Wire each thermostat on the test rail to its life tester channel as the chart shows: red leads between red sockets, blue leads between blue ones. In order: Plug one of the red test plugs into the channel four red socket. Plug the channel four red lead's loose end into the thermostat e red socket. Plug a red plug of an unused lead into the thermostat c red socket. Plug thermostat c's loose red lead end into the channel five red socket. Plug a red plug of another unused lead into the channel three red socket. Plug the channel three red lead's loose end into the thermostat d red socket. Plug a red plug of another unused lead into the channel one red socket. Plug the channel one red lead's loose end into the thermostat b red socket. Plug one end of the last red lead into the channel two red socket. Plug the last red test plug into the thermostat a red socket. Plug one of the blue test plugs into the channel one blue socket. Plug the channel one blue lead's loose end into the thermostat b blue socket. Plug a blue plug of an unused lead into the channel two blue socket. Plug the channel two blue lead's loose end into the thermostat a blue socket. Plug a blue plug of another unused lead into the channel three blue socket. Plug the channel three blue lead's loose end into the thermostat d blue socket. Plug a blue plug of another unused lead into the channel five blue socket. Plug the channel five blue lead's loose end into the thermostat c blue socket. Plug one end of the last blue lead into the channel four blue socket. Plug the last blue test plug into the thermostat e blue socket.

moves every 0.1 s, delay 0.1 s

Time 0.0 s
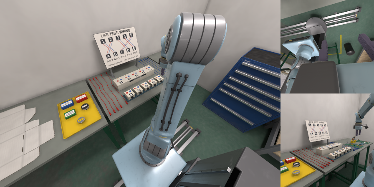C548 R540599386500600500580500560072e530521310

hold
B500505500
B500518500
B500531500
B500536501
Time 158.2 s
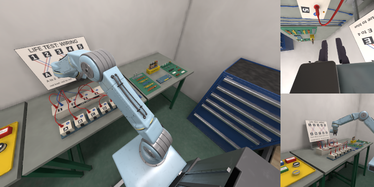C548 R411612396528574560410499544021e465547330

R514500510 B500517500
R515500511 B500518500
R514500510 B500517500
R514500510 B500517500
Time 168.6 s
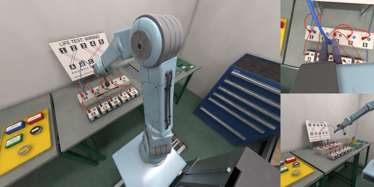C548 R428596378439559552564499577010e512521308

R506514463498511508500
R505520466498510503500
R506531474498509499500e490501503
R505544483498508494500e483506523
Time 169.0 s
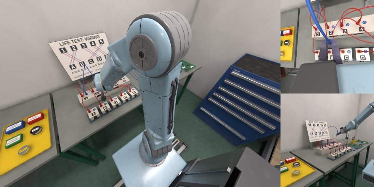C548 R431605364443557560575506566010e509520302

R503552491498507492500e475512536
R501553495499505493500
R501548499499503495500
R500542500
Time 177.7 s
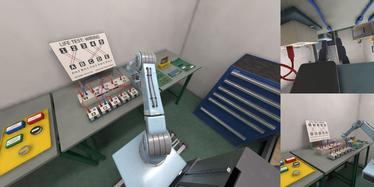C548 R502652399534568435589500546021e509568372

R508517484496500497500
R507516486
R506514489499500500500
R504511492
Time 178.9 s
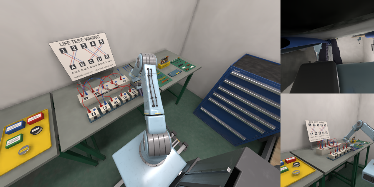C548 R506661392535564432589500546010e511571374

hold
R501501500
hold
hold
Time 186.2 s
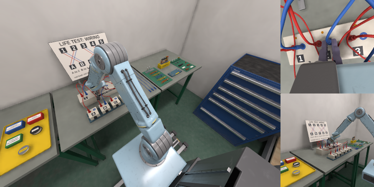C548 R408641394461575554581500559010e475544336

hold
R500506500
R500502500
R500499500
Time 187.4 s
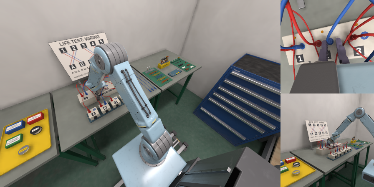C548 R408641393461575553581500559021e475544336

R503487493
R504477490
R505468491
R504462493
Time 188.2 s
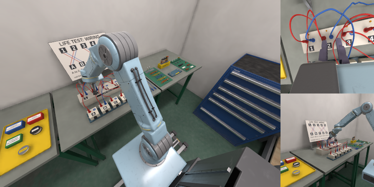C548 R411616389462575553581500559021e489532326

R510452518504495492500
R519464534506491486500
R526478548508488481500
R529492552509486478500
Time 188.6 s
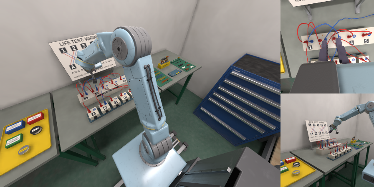C548 R417598399469577555573483566021e497531330

R529498550510485476500e504513526
R527501545509484475500
R525500542507484474500
R523500540506485474500
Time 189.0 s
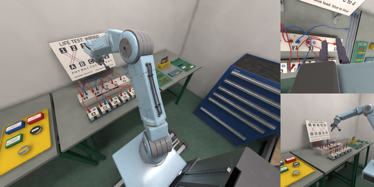C548 R429597421484579560544451576021e498537340

R523500539505485474500
R523500539504485474500
R522500538503485474500
R522502537501485473500
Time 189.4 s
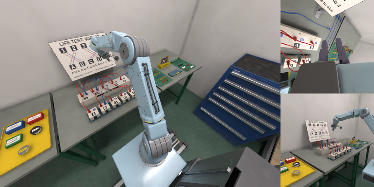C548 R440596438501578563504437578021e494545349

R522505537500485473500
R521512535499485473500
R520521531498485473500
R513533522496486473500
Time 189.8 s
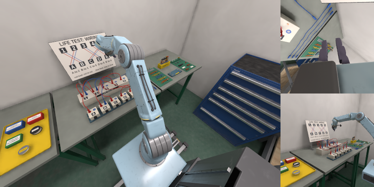C548 R450602455520574564456448573021e490556358

R509543513495486473500
R504552505494487473500e485526513
R503556501494488474500
R501558501494489478500
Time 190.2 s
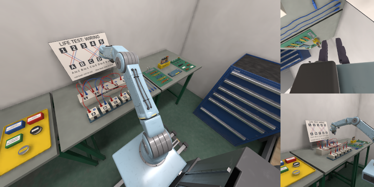C548 R453621459535569564429475566021e482568364

R502556502494491482500
R506547506496495488500
R508538510497498494500
R509527512499499498500
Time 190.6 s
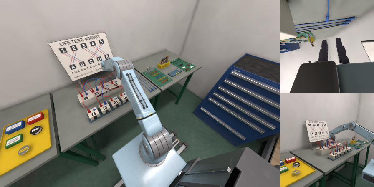C548 R455645461544564562419499559021e477581369

R508517510
R503508505500500500500
hold
hold
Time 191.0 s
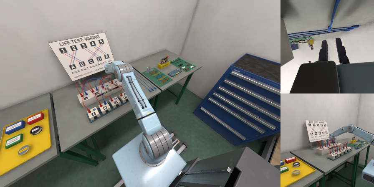C548 R457650464544564562419499559021e477585371

hold
R507505508498498501504
R514511516496497503500
R517515520496496504500
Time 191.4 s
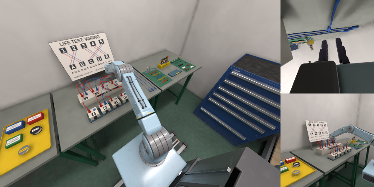C548 R459651467543566562418499557024e480587373

R515515519496496503500
R512515516497498502500
R509515512
R504512507
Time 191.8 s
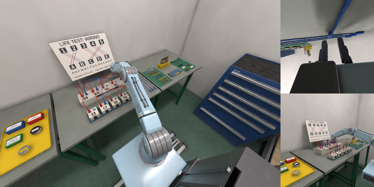C548 R465658474538571560416499554025e485595377

R502509505
R502506503
hold
hold
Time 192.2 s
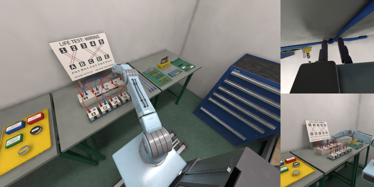C548 R466661476537571560416499554025e485598378

R500501500500500500475
hold
hold
hold
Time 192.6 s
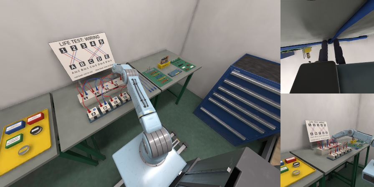C548 R466661476537571560416498554011e485598378

hold
hold
hold
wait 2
R497488495
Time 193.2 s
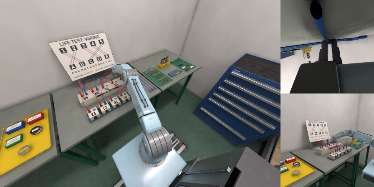C548 R466661476537571560416498554010e485598378

R494474490e503476495
R493459489501501502500
R495453491501502504500
R496446492502504507500
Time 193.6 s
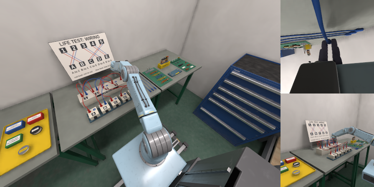C548 R464648472536571561416496555010e486585375

R496439494504506511500
R497438495505508514500
R497438494505509517500
R495440486506511519500e516464484
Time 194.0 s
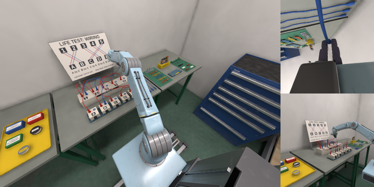C548 R462622469529573562424478562010e490570369

R493444476506512521500
R490458462505513523500
R487472451504514524500
R486485445503514524500
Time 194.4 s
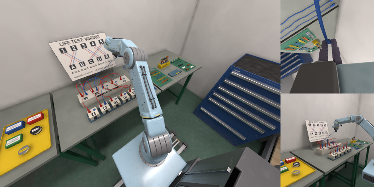C548 R458601456516575564449451571010e499550356

R485494441502514526500
R486499441501515526500
R486499442499515526500
R485499442498515527500
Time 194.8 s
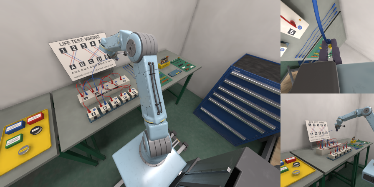C548 R452597431501576565488436576010e505534338

R485499442497516527500
R482499442496515526500
R480500442495515525500
R477500441494515526500
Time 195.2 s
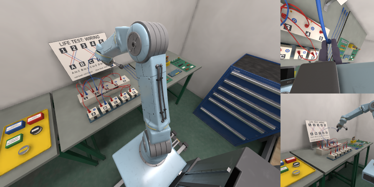C548 R445597405485576563531443576010e507525319

R473500442494514525500
R470500443493513523500
R469500444492512521500
R468501444492511520500
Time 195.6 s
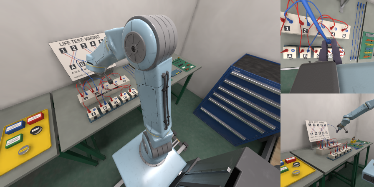C548 R433597379470573561564468570010e507521305

R468503446492510518500
R470511450493508515500e494500495
R475519456495506511500
R481532467496505508500
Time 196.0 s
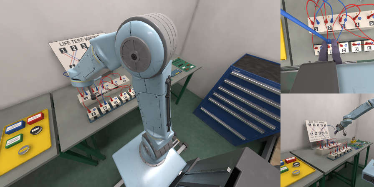C548 R420600356460571558578492562010e503521302

R487543478497503506500
R492552488498502504500
R497553494
R499549498
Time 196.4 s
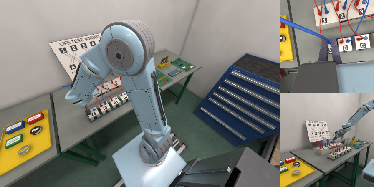C548 R414619348458570558581500559010e490526312

R500542500
R500533500
R500524500
R500514500
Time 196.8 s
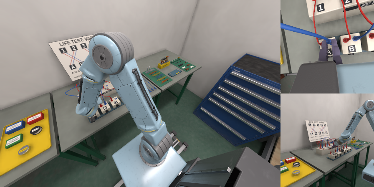C548 R414637348458570558581501559010e480533321

R500506500
hold
R500500500
hold
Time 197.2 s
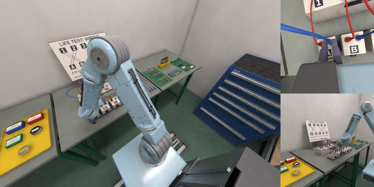C548 R414639348458570558581501559010e479534322

hold
hold
hold
hold
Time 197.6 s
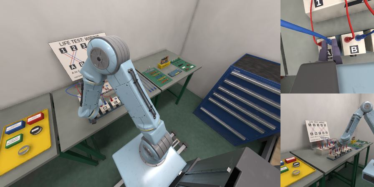C548 R414639348458570558581500559010e479534322

hold
R501505500
R501510500
R500511501
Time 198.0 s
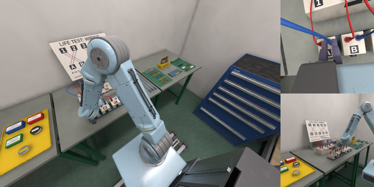C548 R414641348457570558581500559010e478536324

R500509500
R501508500
R500507500
R500507500
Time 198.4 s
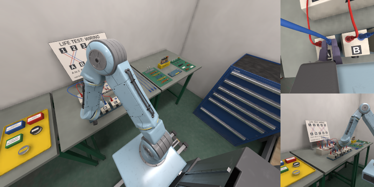C548 R415645348458570558581500559010e475538326

R500507500
hold
hold
hold
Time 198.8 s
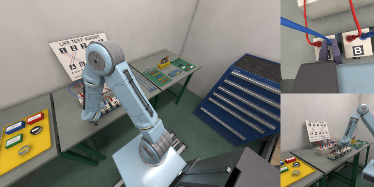C548 R415646348457569558581500559010e474539327

hold
hold
R500504500
R500507500
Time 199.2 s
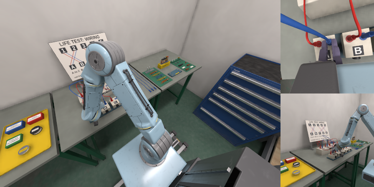C548 R414646348457569558581500559010e474540327

R500510500
R500512500
hold
R500505500
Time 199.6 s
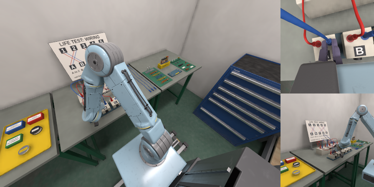C548 R414648348457568559581500559010e472541328

R500502500
R500499500
R500498500
hold
